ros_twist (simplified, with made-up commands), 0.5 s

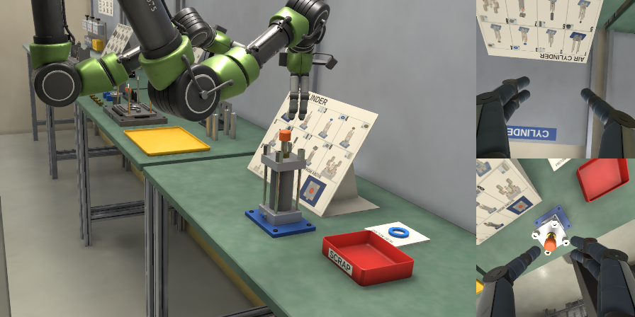R 591 -14 293, 0 0 -100, -43 -90 0, 46, tips 0 -32 145, 12 31 147, -12 31 147. L 617 278 373, 92 0 -40, 0 100 1, 80, tips 0 49 146, 12 -48 147, -12 -48 147. Base. Camera -93 -1102 569, 42 85 -30, 90 -43 4

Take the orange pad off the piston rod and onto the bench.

right_twist: {linear: {x: -0.016, y: 0.032, z: -0.082}, angular: {x: 0.01, y: -0.01, z: 0.08}}
right_gripper: {position: 0.039}
right_thumb: {thumb_x: 0.000, thumb_y: 0.003, thumb_z: 0.001}
right_index: {index_x: 0.000, index_y: -0.003, index_z: 0.000}
right_middle: {middle_x: 0.000, middle_y: -0.003, middle_z: 0.000}
left_twist: {linear: {x: 0.000, y: 0.001, z: 0.000}, angular: {x: 0.00, y: 0.00, z: 0.00}}
left_gripper: {position: 0.080}
left_thumb: {thumb_x: 0.000, thumb_y: 0.000, thumb_z: 0.000}
left_index: {index_x: 0.000, index_y: 0.000, index_z: 0.000}
left_middle: {middle_x: 0.000, middle_y: 0.000, middle_z: 0.000}
cmd_vel: {linear: {x: 0.000, y: 0.000}, angular: {z: 0.000}}
